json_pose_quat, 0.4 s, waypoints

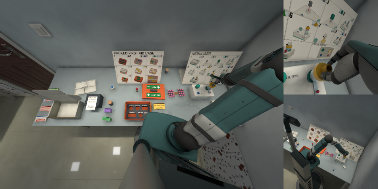R 539 -257 165, 2 -2 -100, 87 -49 3, 12, tips 17 28 125, 15 66 126, 7 45 70. Base. Camera -3 190 822, 38 12 -92, 29 -96 0
{"arm": {"position": [0.539, -0.257, 0.165], "rotation": [0.015, 0.862, 0.506, 0.004], "gripper": 0.012, "thumb": [0.017, 0.028, 0.125], "index": [0.015, 0.066, 0.126], "middle": [0.007, 0.045, 0.070]}, "base": [0.000, 0.000, 0.000]}

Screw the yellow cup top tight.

{"arm": {"position": [0.538, -0.257, 0.166], "gripper": 0.004, "thumb": [0.000, 0.034, 0.124], "index": [0.031, 0.060, 0.125], "middle": [0.007, 0.045, 0.069]}}
